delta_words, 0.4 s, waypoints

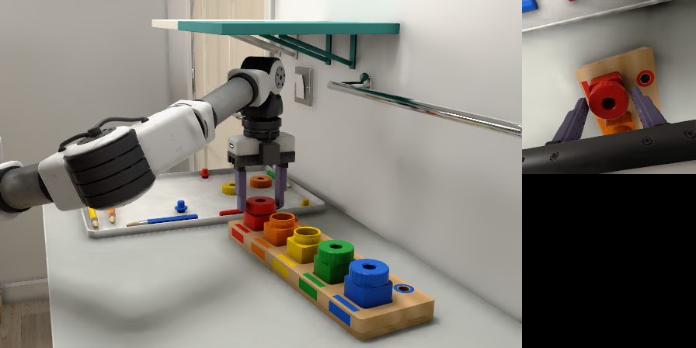R 2 324 1020, 0 100 0, 92 1 39, 63. Base. Camera 402, 0 26 97, 100 -1 0

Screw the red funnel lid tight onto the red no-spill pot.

R up 1 tipaway 0 close 7 B500500500
